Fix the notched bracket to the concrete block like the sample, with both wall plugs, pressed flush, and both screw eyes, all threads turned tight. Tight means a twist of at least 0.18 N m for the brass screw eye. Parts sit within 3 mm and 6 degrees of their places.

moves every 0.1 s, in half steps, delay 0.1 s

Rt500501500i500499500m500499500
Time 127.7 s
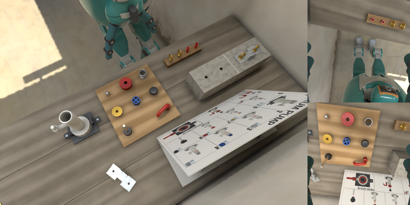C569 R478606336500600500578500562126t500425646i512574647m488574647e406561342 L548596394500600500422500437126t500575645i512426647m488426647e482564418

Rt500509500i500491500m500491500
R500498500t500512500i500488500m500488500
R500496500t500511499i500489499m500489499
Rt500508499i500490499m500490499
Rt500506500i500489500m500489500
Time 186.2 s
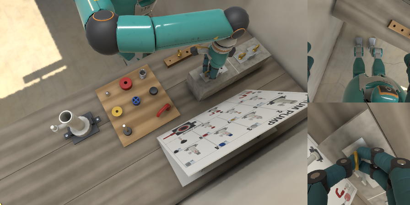C569 R542648334500600501514499599000t500495644i512505645m488505646e469585324 L565596413500600500439500421126t500575645i512426647m488426647e496564420

R501502496498612501500
R500502494500612500500
R500504494500610500500e505490505
R500504494499612502500
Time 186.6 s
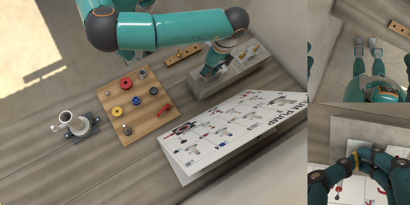C569 R543648334501600500581499558000t500495644i512505645m488505646e469583324 L565596412500600500439500421126t500575645i512426647m488426647e496565420

R498502494501612502500e504482507
R498502494501612502500
R497502495501610502500
R497502495501610502500
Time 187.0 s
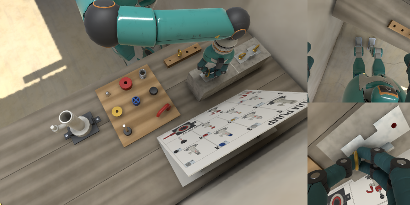C569 R543648333501600500598499481000t500494644i512505645m488505646e470579326 L565596412500600500439500421126t500575645i512426647m488426647e496565420

R497502495501612502500e502484506
R497502497501612502500
R495502497501612502500
R495502497500610500500e502486506
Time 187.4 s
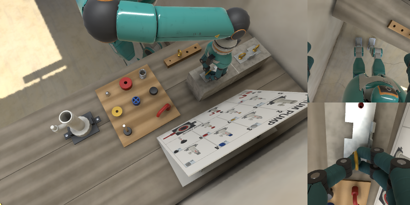C569 R543648333501600499554499416000t500494644i512505645m488505646e470577327 L565596412500600500439500421126t500575645i512426647m488426647e496564420

R496502499502610499500
R496502499502610499500e503482510 Le499498502
R498502501502610501500
R498502501502610501500
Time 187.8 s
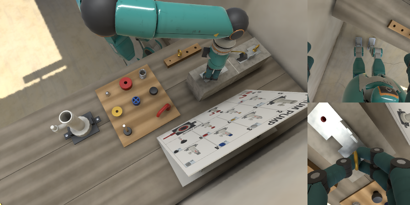C569 R542648333501600499476499403000t500494644i512505645m488504646e470573328 L565596412500600500439500421126t500575645i512426647m488426647e496564420

R498502501502610499500e500484508
R498502501501610498500
R501500502501602498500
R500500500500564500500e502488508
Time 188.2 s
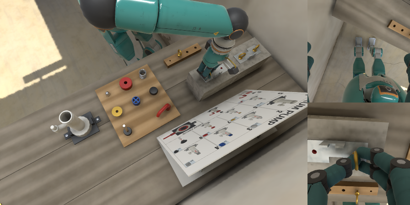C569 R542648333500600499413500451000t500494644i512505645m488504646e471570330 L565596412500600500439500421126t500575645i512426647m488426647e496564421

R502500499500524500500
hold
hold
Rt500512494i500491496m500488495
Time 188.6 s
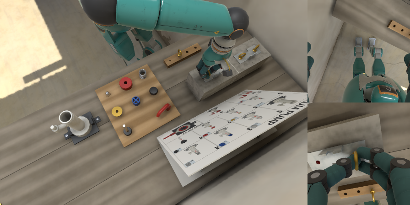C569 R542648333499600499405499468000t500494644i512505645m488505646e471569331 L565596412500600500439500421126t500575645i512426647m488426647e496564421

Rt500504498i500497499m500496498
Rt500499500i500501500m500501500
Rt500498500i500502500m500502500
Rt500497500i500503500m500503500
Rt500496500i500503500m500503500
Rt500491500i500508500m500510500
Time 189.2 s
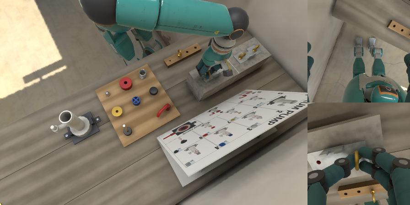C569 R542648333500600499405500468000t500491645i512508646m488508646e471569331 L565596412500600500439500421126t500575645i512426647m488426647e496564421

Rm500508500
Rt500495501i500506501
Rt500498501
hold
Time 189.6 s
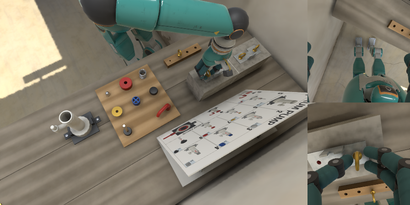C569 R542648333500600499405500468015t500483645i512515646m488516646e471569331 L565596412500600500439500421126t500575645i512426647m488426647e496564421

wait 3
R500496500
R498474501500494500500
R499454502500484500500
R493450512500460500500
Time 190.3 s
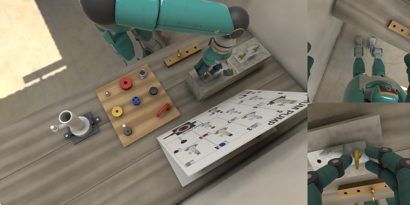C569 R542644333500600499406500465017t500482646i512516647m488516646e470567331 L565596412500600500439500421126t500575645i512426647m488426647e496564421

R487460522500438500500e482486501
R483474529500426500500e481492497
R479486532501424502500e484496496
R479496532501424502500e486502493
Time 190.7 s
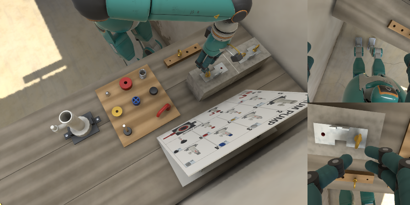C569 R540637337501600499427500432017t500482646i512516647m488516646e467566331 L565596412500600500439500421126t500575645i512426647m488426647e496564421

R481500532500424500500e488502495
R481504532500424500500
R483504529500424500500
R483506529501424502500
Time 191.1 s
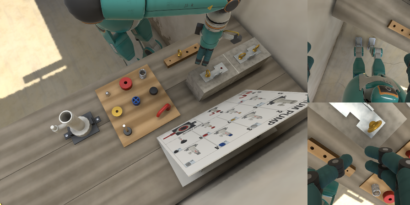C569 R535637344501600499475500403017t500482646i512516647m488516646e464566330 L565596412500600500439500421126t500575645i512426647m488426647e496564421

R482508527501424502500
R482510527500424500500e493504496
R484512527500424500500
R484510527500424500500
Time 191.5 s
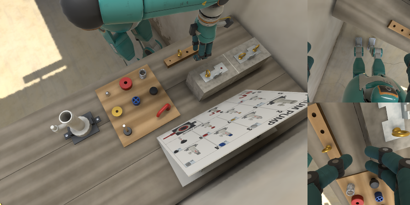C569 R532638350500600499531499405017t500482646i512516647m488516646e462568328 L565596412500600500439500421126t500575645i512426647m488426647e496564421

R484512527501424502500
R484512527501424502500e499506496
R484514527500424500500
R484514527500424500500
